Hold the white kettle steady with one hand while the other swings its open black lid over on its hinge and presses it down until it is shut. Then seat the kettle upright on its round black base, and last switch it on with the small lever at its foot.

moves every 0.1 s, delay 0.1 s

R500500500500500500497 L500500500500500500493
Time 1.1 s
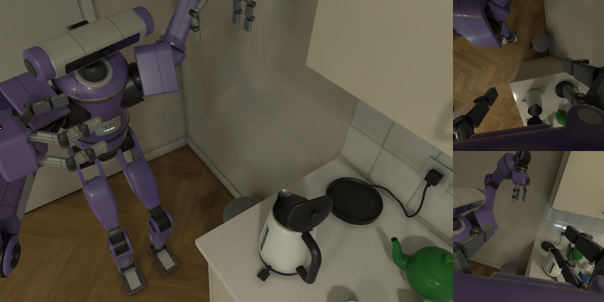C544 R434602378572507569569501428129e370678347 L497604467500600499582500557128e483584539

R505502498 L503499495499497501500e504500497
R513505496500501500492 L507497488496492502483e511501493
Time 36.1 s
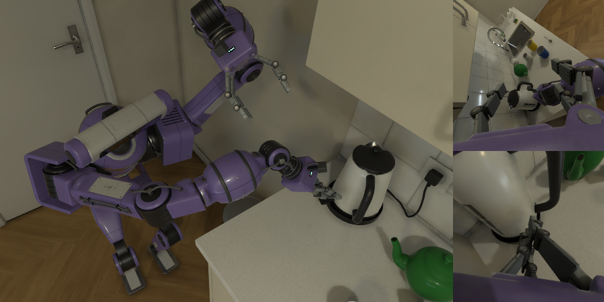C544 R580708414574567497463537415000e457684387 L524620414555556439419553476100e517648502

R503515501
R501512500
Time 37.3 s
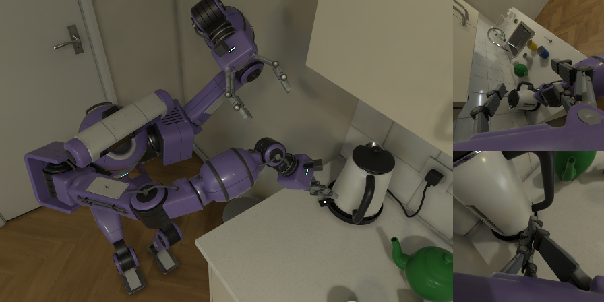C544 R573701412575566495461537416000e453679381 L524620415555556439419553476100e517648502

R468482490500500500540
R471486491500500501540
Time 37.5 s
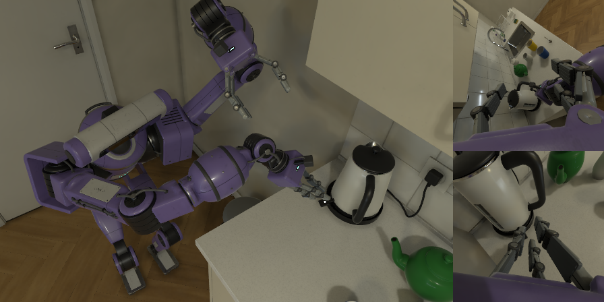C544 R566697410575566494461537416035e448677375 L524620414555556439419553476100e517648502

R473488492500500501540
R473488492501500501539
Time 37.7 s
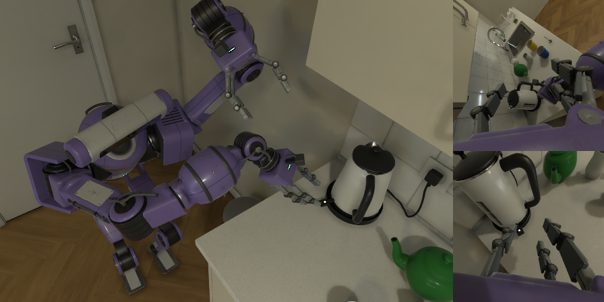C544 R562694408575566494461537416058e446676373 L524620414555556439419553476100e517648502

R473488492501499500540
R475489492500500500528
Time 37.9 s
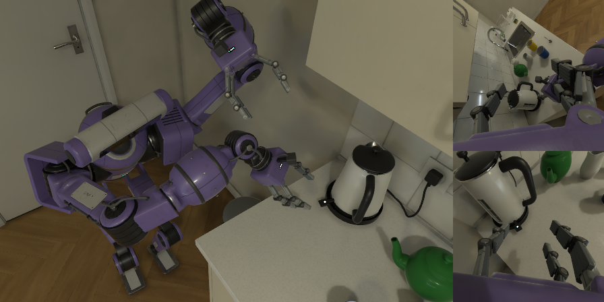C544 R554691406575566495461538416101e439675366 L524620414555556439419553476100e517648502

R479491494500500501500e486493489
R488495497e490493494
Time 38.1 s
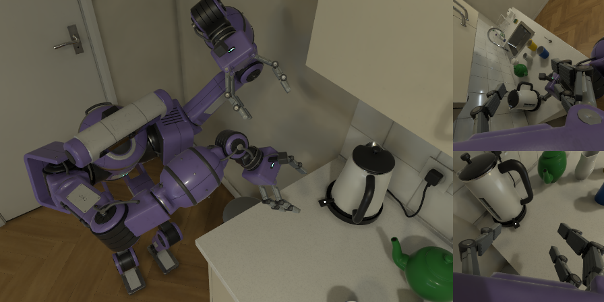C544 R549689405575566495461538416110e436673363 L524620414555556439419553476100e517648502

Re496497498
hold
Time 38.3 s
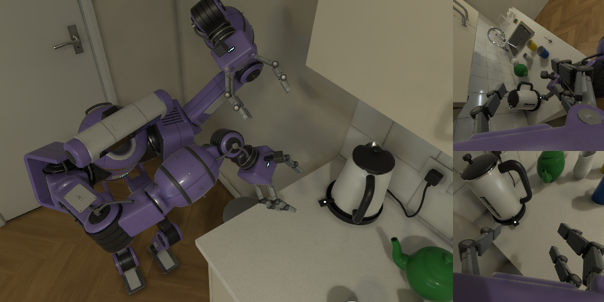C544 R548688404575566495461537416110e435673363 L524620414555556439419553476100e517648502

hold
hold
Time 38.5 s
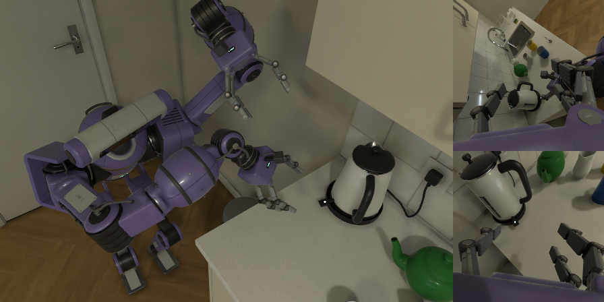C544 R548689404574567495461537416110e435673363 L524620414555556439419553476100e517648502

R500500500
hold
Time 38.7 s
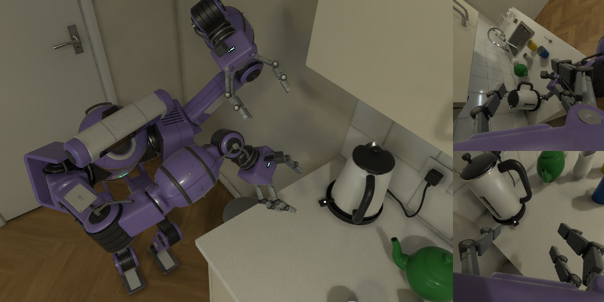C544 R548689404574567495461537416110e435673363 L524620414555556439419553476100e517648502

hold
hold
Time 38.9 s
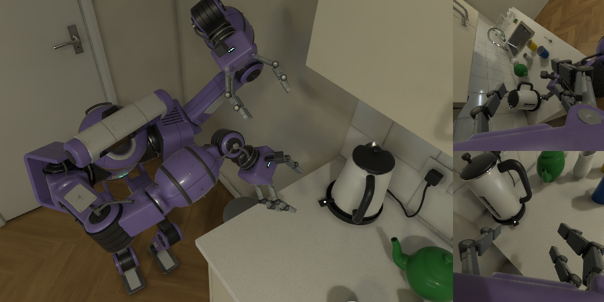C544 R548689404574567495461537416110e435673363 L524620414555556439419553476100e517648502

hold
hold
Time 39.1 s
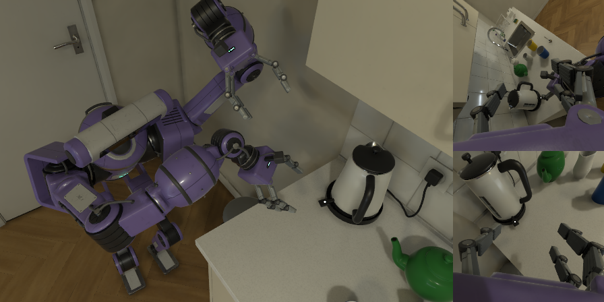C544 R548688404574567495461537416110e435673363 L524620414555556439419553476100e517648502

hold
hold
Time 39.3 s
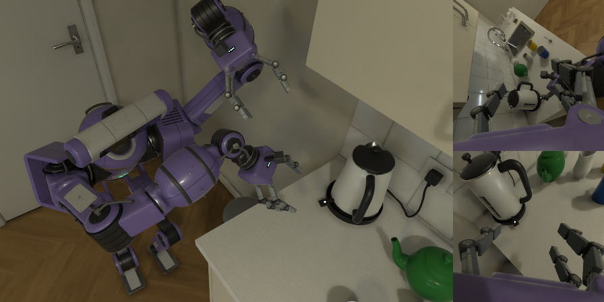C544 R548688404574567495461537416110e435673363 L524620414555556439419553476100e517648502

hold
hold
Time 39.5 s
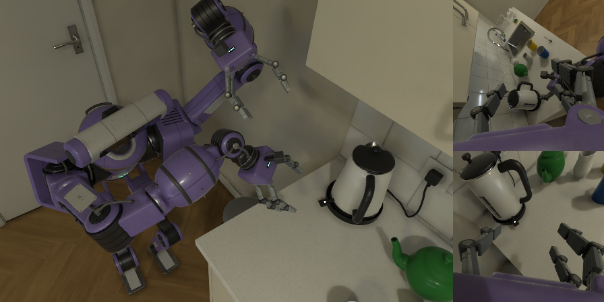C544 R548688404574567495461537416110e435673363 L524620414555556439419553476100e517648502

hold
hold
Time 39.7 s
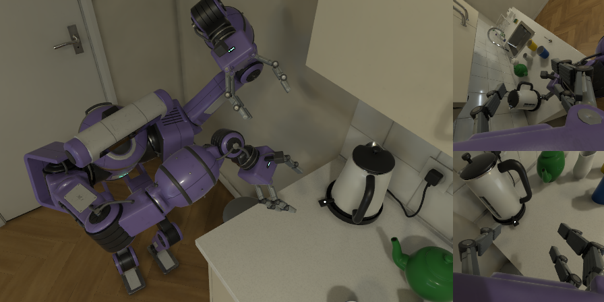C544 R548688404574567495461537416110e435673363 L524620414555556439419553476100e517648502

hold
hold
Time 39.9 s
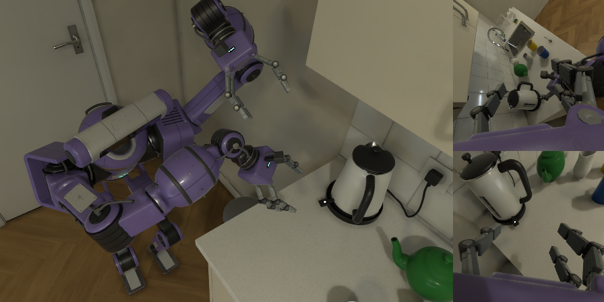C544 R548688404574567495461537416110e435673363 L524620414555556439419553476100e517648502

done
